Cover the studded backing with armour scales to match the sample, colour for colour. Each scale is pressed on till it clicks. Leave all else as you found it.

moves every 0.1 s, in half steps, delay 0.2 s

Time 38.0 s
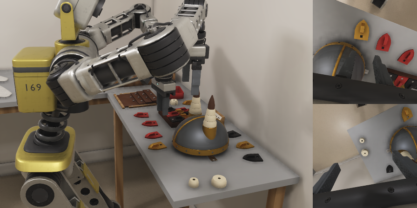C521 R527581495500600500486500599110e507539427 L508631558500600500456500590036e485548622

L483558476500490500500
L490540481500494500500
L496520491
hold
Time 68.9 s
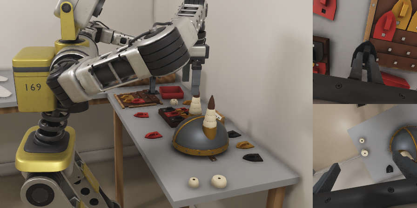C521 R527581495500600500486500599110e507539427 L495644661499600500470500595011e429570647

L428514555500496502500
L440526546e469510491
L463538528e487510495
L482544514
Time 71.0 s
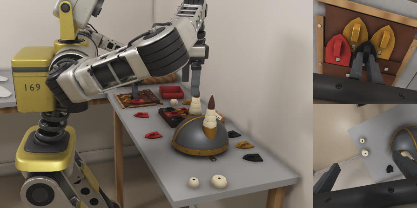C521 R527581494500600500486500599110e507539427 L475657676500600500466500594011e418572646

hold
L492532498
L494518499
L498504500497500505525
L500500500
hold
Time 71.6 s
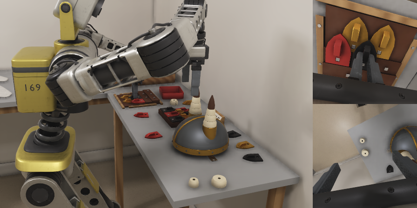C521 R527581494500600500486500599110e507539427 L475657676500600500466500594011e418573645

L500500500
hold
hold
hold
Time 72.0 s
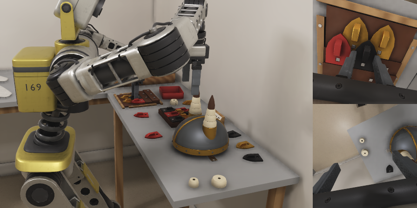C521 R527581495500600500486500599110e507539427 L475657676498600499466500594036e419573646

L500476498
L502450490
L510440463500498498500
L517446432500496500500
L523464409500496500500
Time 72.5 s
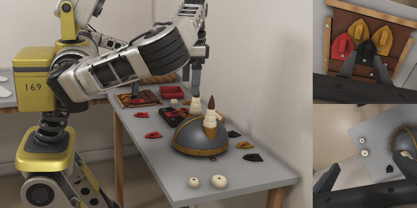C521 R527581495500600500486500599110e507539427 L476650674498600499466500594036e416573645

L525484399500496500500
L526496395500496500500
L528500394500496500500
L528500394500494500500
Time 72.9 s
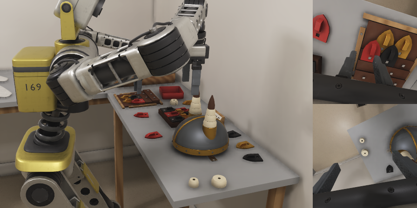C521 R527581495500600500486500599110e507539427 L480644655498600500463500593036e412573644

L528500396
L526502395498496500500
L526502395498494498500
L526502393
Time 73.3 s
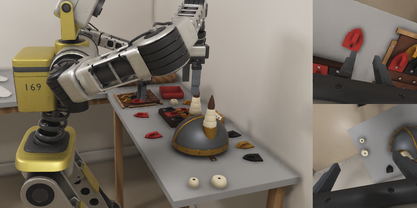C521 R527581495500600500486500599110e507539427 L486644632498600500460499592036e417571645

L528504394500494500500
Re500500500 L528506396500494500500e594490501
L526508395498494500500e602486492
L527508398498496498500
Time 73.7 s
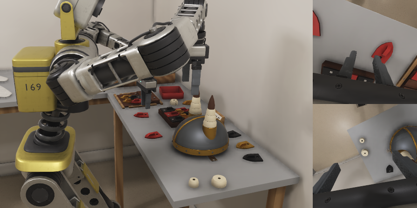C521 R527581495500600500486500599110e507539427 L492645609499600500457499590036e432571647

L525510397500496500500
L524508405500496500500
L521508419498496500500
L516506440498496498500e566502470
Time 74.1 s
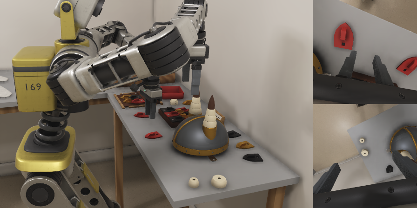C521 R527581495500600500486500599110e507539427 L498646587499600501454499589036e455569644

L510506457e545498475
L507502479
hold
L500500500
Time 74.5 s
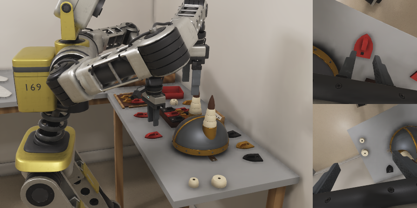C521 R527581495500600500486500599110e507539427 L500648575500600500452500588036e470569637

hold
L500504500
L500522500500502500500
L498542500
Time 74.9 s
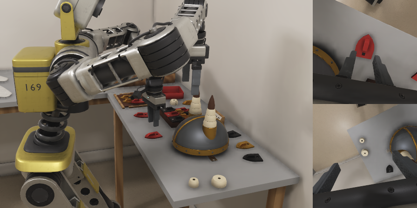C521 R527581495500600500486500599110e507539427 L500648575500600500452500588036e471569637

L498550500500502502500
L498546500
L500534500
L500520500
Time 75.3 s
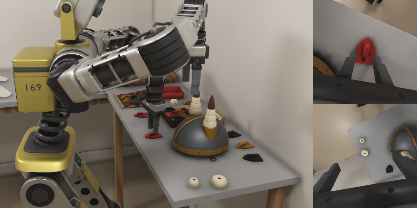C521 R527581495500600500486500599110e507539427 L500656575499600500453500588036e472573636

L500510500
hold
hold
L500500502500500500464
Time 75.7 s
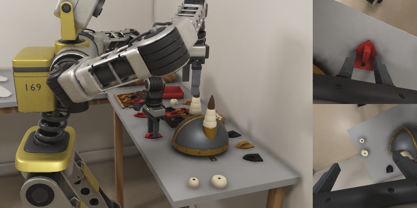C521 R527581495500600500486500599110e507539427 L500660575499600500453500588036e473576635

hold
hold
hold
hold
hold
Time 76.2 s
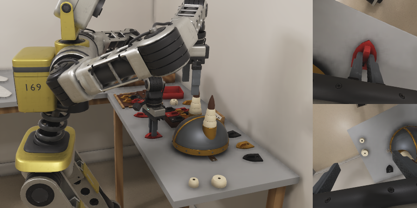C521 R527581495500600500486500599110e507539427 L500660575499600500453500588011e473576635

L500474500
L499446504
L493430529500502500500e459462526
Re500498500 L485430558e426460538
L477452585500504500500
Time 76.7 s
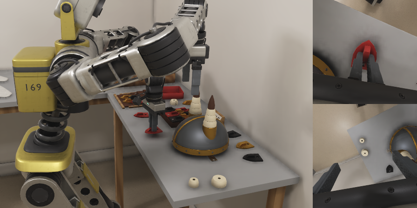C521 R527581495500600500486500599110e507539427 L500653576500600500454500589011e472573636

L473478602
L471494610500504500500
L471498610500504500500
L471500610502504500500
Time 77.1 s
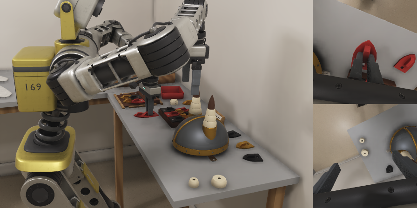C521 R527581495500600500486500599110e507539427 L495644595500600499456501590011e451568645

L471502610502504502500
L471502610502504502500
L471500610502504500500
L471500610500504500500e440512486
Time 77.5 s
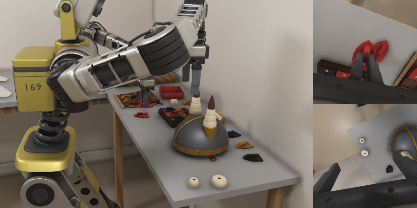C521 R527581495500600500486500599110e507539427 L489644619499600499458501591011e427571647

L471500610500504500500e452516487
L473500611502504500500
L471500610502504502500
L471500610502504502500
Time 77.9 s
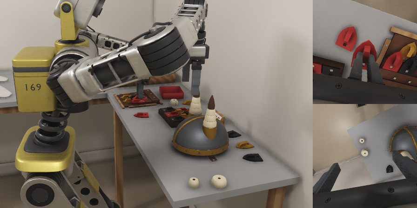C521 R527581495500600500486500599110e507539427 L483644642499600499461501592011e414573644

L473500611500506500500
L473502611
L472504606502504500500
L474514597502504500500
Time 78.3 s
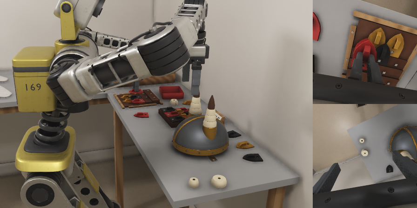C521 R527581495500600500486500599110e507539427 L477644666499600498464501593011e411573644

L479524585502504500500
L486536560
L492542535
L496536516
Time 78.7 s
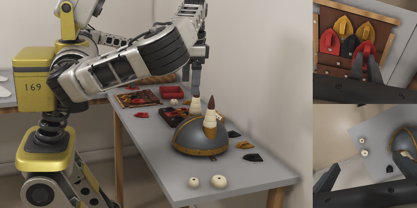C521 R527581495500600500486500599110e507539427 L471648686498600499466501594011e416572645

L499522504
L500510500
hold
hold
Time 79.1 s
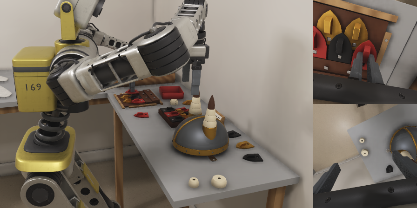C521 R527581495500600500486500599110e507539427 L471654689498600499466500594011e421572646

hold
L500506498
L500512500
L500514500
L500514500
L498516500
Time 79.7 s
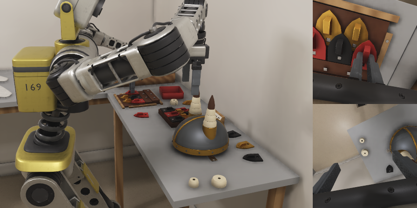C521 R527581495500600500486500599110e507539427 L471656689498600499466500594011e421572646

L496520499
L494528499
L492536498
L492536498497502505500
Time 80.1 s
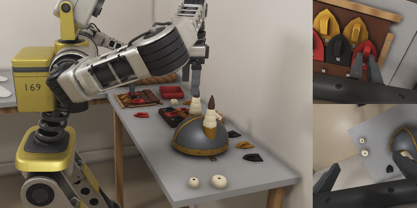C521 R527581494500600500486500599110e507539427 L471657689500600500466500594011e422572646

hold
hold
L496518499
L498504500497502505525
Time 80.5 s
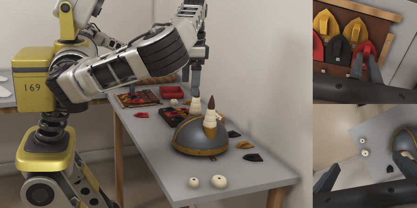C521 R527581494500600500486500599110e507539427 L471657689500600500466500594011e423572646

L500500500
hold
L498500500500500502500
hold
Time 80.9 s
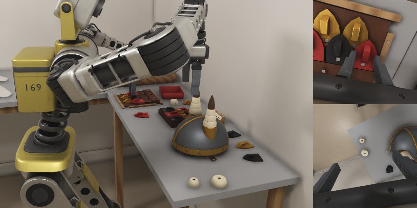C521 R527581495500600500486500599110e507539427 L471657689498600499466500594036e422572646

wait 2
L502492500
L502482500
L500472500500498500500
L502466502500494500500
